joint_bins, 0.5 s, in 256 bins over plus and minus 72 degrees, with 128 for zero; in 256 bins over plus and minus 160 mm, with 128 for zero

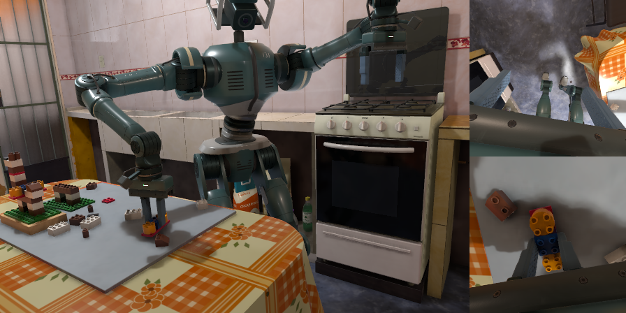R joints 70 78 -99 103 -102 63 -111, 371 -418 42, 0 0 -100, -65 -76 0, 30. L joints 116 37 -101 80 -70 98 -137, 515 213 373, 0 0 -100, 0 -100 0, 110. Torso joints 386. Base. Camera 1267 -522 411, -91 35 -23, 37 93 -6

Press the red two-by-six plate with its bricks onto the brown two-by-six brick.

133 146 135 142 133 139 154 0 128 128 128 128 128 128 128 255 128 128 128 128
